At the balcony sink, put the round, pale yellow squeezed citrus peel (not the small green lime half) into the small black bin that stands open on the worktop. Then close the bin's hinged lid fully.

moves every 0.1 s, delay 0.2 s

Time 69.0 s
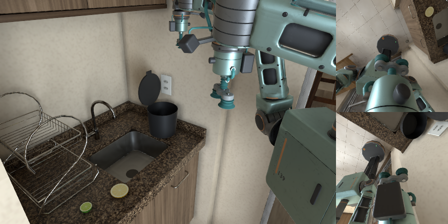C527 R516548485500600499485501599040e577515435 L531548356500600500484500599040e584519307

hold
R498501499
R491507497501501499500 L500500500
R478517494503503497500
R463530489506504496500
R450543483507505495500e468512502
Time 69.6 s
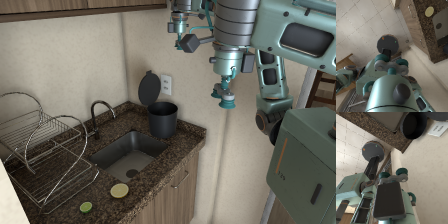C527 R513551484501600501486500599040e576515436 L532548356500600499484500599040e584519307

R442556477508507496500e462516503
R439567469508508498500e457522503
R439578461507509500500e454528504
R442588454505510502500e452533505
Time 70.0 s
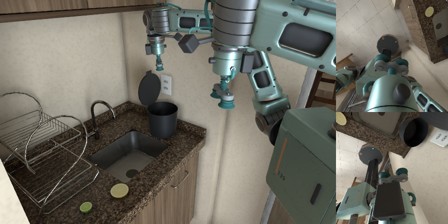C527 R491571476509599511494489599040e561521436 L531548356500600500484500599040e584519307

R449591448503512504500
R458592442500514506500
R468589440497515507500
R477581441495516507500
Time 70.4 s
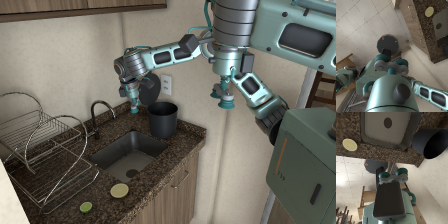C527 R467609455510598517511482598040e540535436 L531548356500600500484500599040e584519307

R485570446493517507500
R491557452492517507500
R495545460492515506500e484530511
R497533469494512504500e489525510
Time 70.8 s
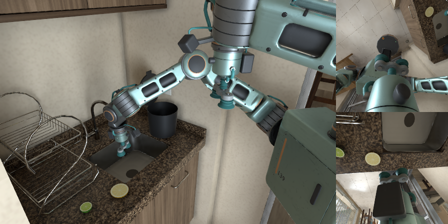C527 R458643431505600509536490593040e525554438 L531548356500600500484500599040e584519307

R498521480495509503500
R499510490
hold
R501500499
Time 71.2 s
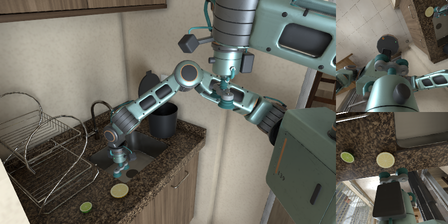C527 R457656419500600501551499586040e519564440 L531548356500600500484500599040e584519307

hold
hold
R499517501500500500460
R499535502
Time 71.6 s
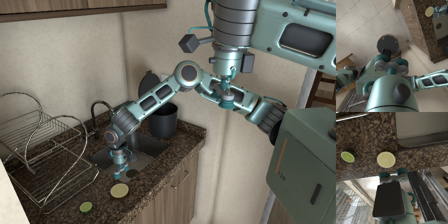C527 R457656419500600500551500586040e519565441 L532548356500600500484500599040e584519307

R499542502
R499538502
R500531501
R501522500
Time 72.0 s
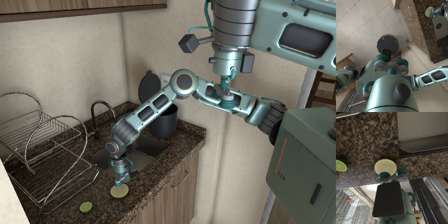C527 R457670420500600500551500586000e516572441 L531548356500600500484500599040e584519307

R501511499
R501504499
R501496500
R500485501
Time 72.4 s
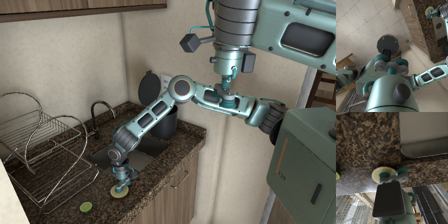C527 R457677420499600499551501586000e514578441 L532547356499600500484500599040e584519307

R501474505
R505469509
R507471514
R507477517
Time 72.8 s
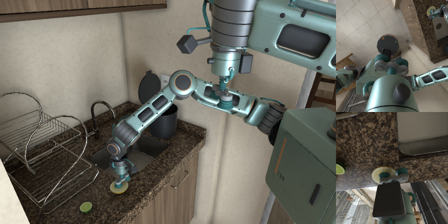C527 R457670421499600499551502586000e516574443 L531548356500600500484500599040e584519307

R504487512
hold
hold
hold
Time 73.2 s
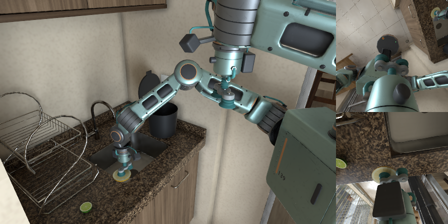C527 R459661426499600498551502586000e520566448 L532548356500600499484500599040e584519307

R501500499503500499500
R501500500
R500499502502501498500
R498497506501503498500
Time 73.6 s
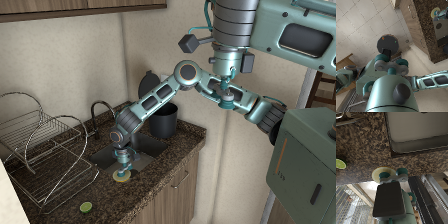C527 R459661426499600500551501586000e520566447 L531548356500600500484500599040e584519307

R496494515501507499500
R495489527500511499500e505494508
R495484539499516498500e509488510
R495479550498521498500e512485513
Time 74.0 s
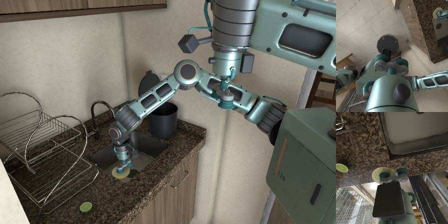C527 R458660431500600499557501582000e520566448 L531548356500600500484500599040e584519307

R497474561498525498500e515484517
R503469571497529498500e520481523
R510466577496533499500e526479528
R519465581495536500500e531478531
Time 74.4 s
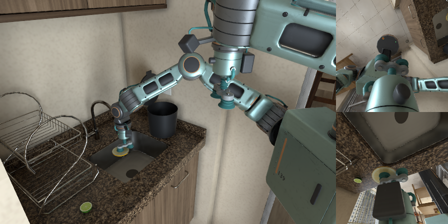C527 R456650454500600493581504558000e525561456 L531548356500600500484500599040e584519307

R528467580496537500500e536477529
R535469575496536501500e537478527
R539474566496534501500e537480523
R541480556497531501500e534481517
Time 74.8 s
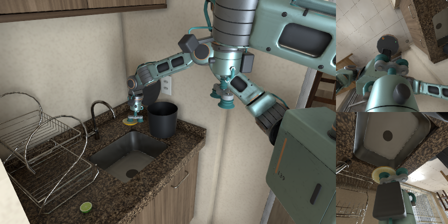C527 R466635489491599487599510507000e538551470 L531548356500600499484500599040e584519307

R541485547498527501500e530483511
R538489539498524501500e526486506
R534492531498520501500e520489503
R528494523498515501500e515491501
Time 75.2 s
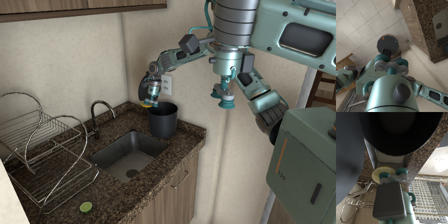C527 R483627512480597489592514462000e555542479 L532548356500600499484500599040e584519307

R520496516499511500500e509494501
R512498509499507499500e504498501
R505500503e500500500
R501501501498500498500e498502501
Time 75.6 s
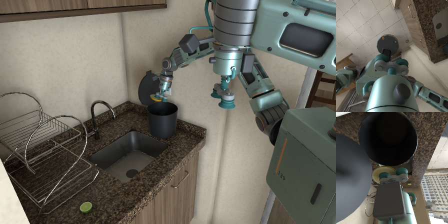C527 R494625522474596492580517443000e563537480 L532548356500600500484500599040e584519307

R500500500e498502501
R500500500498499498500e498502501
Re498501500
hold
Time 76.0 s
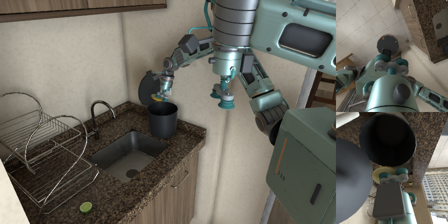C527 R495625522475596492580516442000e563537480 L531548356500600500484500599040e584519307

hold
R500510499498500498500
R500522500
R500532501498500497500
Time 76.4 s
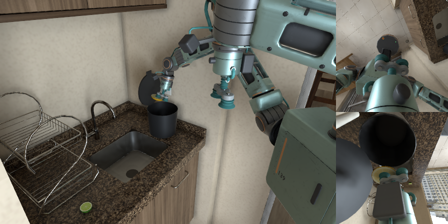C527 R495625522475596491580516442000e563537480 L532548356500600500484500599040e584519308

R500536501497501497500
R500539500497500496500
R501540500496500496500
R501541500496500495500
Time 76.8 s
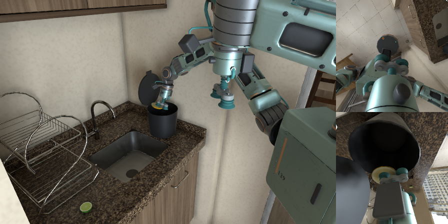C527 R495640522477597489579512441000e559543484 L531548356500600500484500599040e584519308

R500541500496499495500
R500542500496499495500
R500541500496500496500
R500535499496500496500e489527507
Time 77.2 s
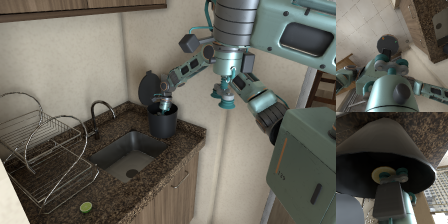C527 R495658522482597484580505441000e553554490 L532548356500600500484500599040e584519308

R500526499498500498530e490521504
R501515500499500499500e495513503
R501505499e498506502
R501500499e499502500
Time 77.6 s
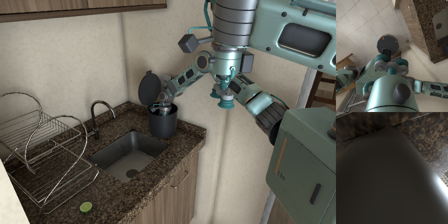C527 R495672522485597482580501440000e548566493 L531548356500600499484501599040e584519307

Re499501500
R500488500500500501500
R500472500502500502500
R501458500504500503500
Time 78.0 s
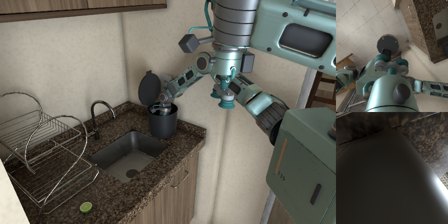C527 R495672522485597481580500440040e548567493 L531548356500600500484500599040e584519307

R501451499504500504500
R501448499504500505500
R500448500505500505500
R499450502507500506500e515468480
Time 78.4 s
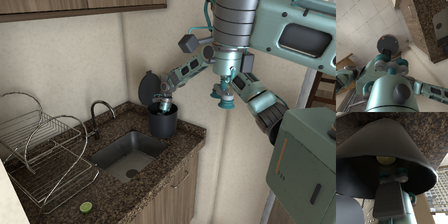C527 R495653522480597486580508440040e553555490 L531548356500600499484500599040e584519307

R497452505509501508500e514470479
R495454508511502510500
R494459509513502511500
R494463510513503511500e504480474
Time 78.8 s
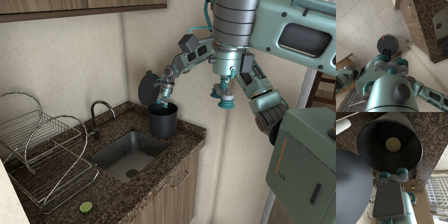C527 R494632524469595498577524441040e561540481 L531548356500600499484501599040e584519307

R493463510513503511500e496482469
R492463510514502511500e493485469
R491464510514502511500e492489470
R491463511513503512500e491493472
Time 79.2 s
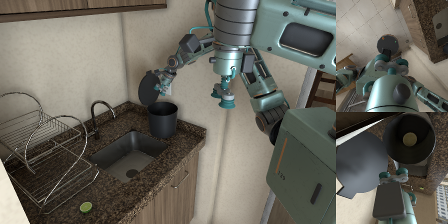C527 R491615529454587518569548446040e563531471 L532548356500600499484500599040e584519307

R490464513513503512500e495494479
R488464514514502512500e499495487
R487465515513502511500e500496491
R487467516512503511500
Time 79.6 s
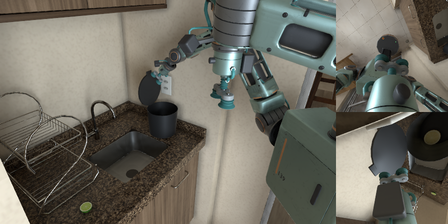C527 R487599534441572536557569455040e560527459 L531548356500600500484500599040e584519307

R487471515512502510500
R491481509508501507500
R496492503504501503500
hold
